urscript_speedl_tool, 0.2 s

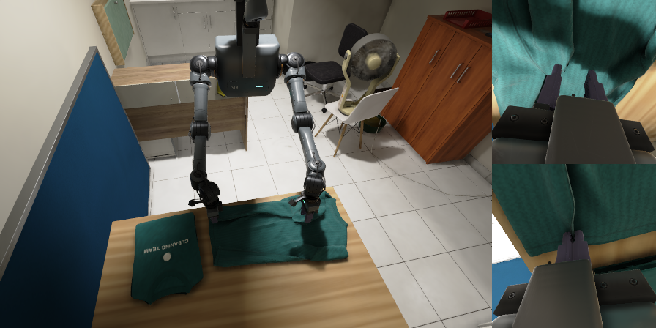R -143 1028 559, 2 100 -9, 19 -9 -98, 5. L 286 975 551, 2 99 -14, 19 -14 -97, 36. Base. Camera 1838, 1 75 67, 100 -1 0

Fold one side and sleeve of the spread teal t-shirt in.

speedl(in_tool([0.000, 0.000, 0.000, 0.00, 0.00, 0.00]), a=5) # right
rq_move(242) # right
speedl(in_tool([0.086, -0.017, -0.032, 0.03, 0.02, 0.01]), a=5) # left
rq_move(156) # left
set_base([0.000, 0.000, 0.00])
